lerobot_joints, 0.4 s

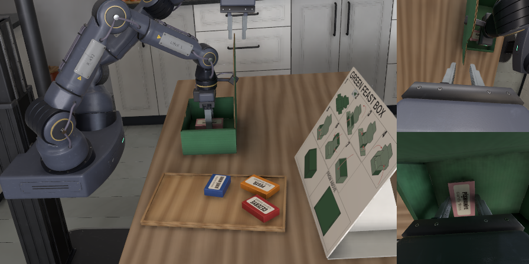R joints -47 54 -27 82 5 58 26, 487 33 30, 0 0 -100, 0 -100 0, 54. L joints 1 49 41 30 -35 111 -69, 586 163 274, -6 -26 -96, -100 -3 7, 32. Torso joints 415. Base. Camera 615 -1375 699, -11 89 -45, 99 8 -8
{"right_j1.pos": -46.9, "right_j2.pos": 54.0, "right_j3.pos": -26.8, "right_j4.pos": 81.5, "right_j5.pos": 4.5, "right_j6.pos": 57.6, "right_j7.pos": 25.9, "right_grip.pos": 49, "left_j1.pos": 1.0, "left_j2.pos": 48.7, "left_j3.pos": 41.3, "left_j4.pos": 30.2, "left_j5.pos": -35.3, "left_j6.pos": 111.3, "left_j7.pos": -69.5, "left_grip.pos": 29, "t1.pos": 414.5, "forward.pos": 0.0, "left.pos": 0.0, "turn_left.pos": 0.0}

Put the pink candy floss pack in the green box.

{"right_j1.pos": -46.8, "right_j2.pos": 54.1, "right_j3.pos": -26.7, "right_j4.pos": 81.5, "right_j5.pos": 4.6, "right_j6.pos": 57.6, "right_j7.pos": 25.9, "right_grip.pos": 63, "left_j1.pos": 1.0, "left_j2.pos": 48.7, "left_j3.pos": 41.3, "left_j4.pos": 30.2, "left_j5.pos": -35.3, "left_j6.pos": 111.3, "left_j7.pos": -69.5, "left_grip.pos": 29, "t1.pos": 414.5, "forward.pos": 0.0, "left.pos": -0.1, "turn_left.pos": 0.0}
